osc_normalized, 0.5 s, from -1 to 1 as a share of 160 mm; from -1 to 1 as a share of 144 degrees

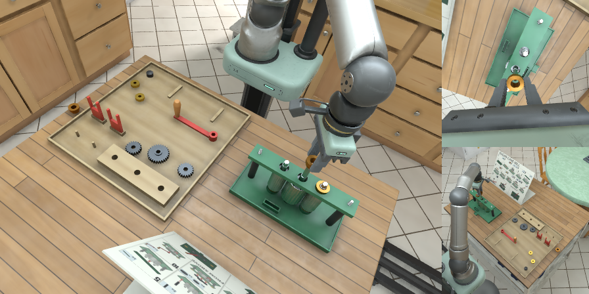R 490 359 207, 0 0 -100, -86 -50 0, 30. Base. Camera 924 331 718, -54 -25 -81, -54 84 10

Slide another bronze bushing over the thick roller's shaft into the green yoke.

[-0.002, -0.008, -0.049, 0.000, 0.000, 0.000, 0.98, 0.000, 0.000, 0.000]
